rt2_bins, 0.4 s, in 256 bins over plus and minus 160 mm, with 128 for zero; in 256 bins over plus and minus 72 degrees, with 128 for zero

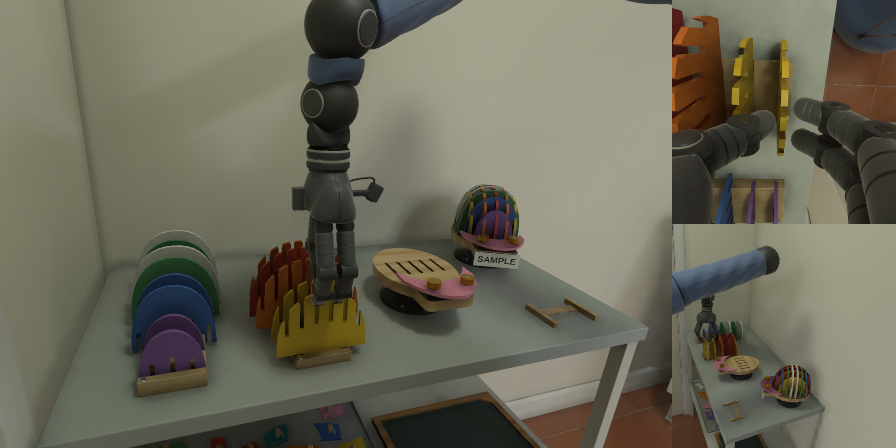R 633 21 931, -4 2 -100, -86 51 4, 14, tips 0 -19 177, 15 18 178, -15 18 178. Camera 266 432 1216, 62 -72 -32, -75 -66 5

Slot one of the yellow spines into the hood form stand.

0 128 128 125 128 128 128 239 128 131 128 128 125 128 128 125 128
